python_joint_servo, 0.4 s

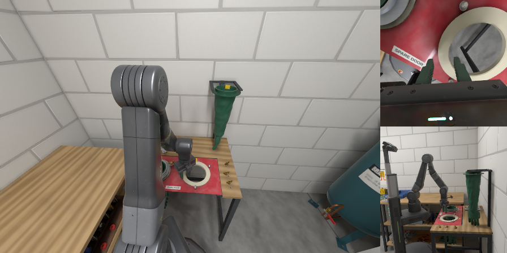R joints 41 33 112 1 35 -43, 288 -284 49, 0 1 -100, 2 -100 -1, 40. Torso joints 389. Camera -96 -52 689, 68 -47 -56, -57 -82 0
arm.servo_j([0.721, 0.579, 1.949, 0.019, 0.616, -0.755])
arm.gripper.move(0.040)
torso.move(0.389)

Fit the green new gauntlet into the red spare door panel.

arm.servo_j([0.721, 0.590, 1.952, 0.019, 0.603, -0.756])
torso.move(0.432)
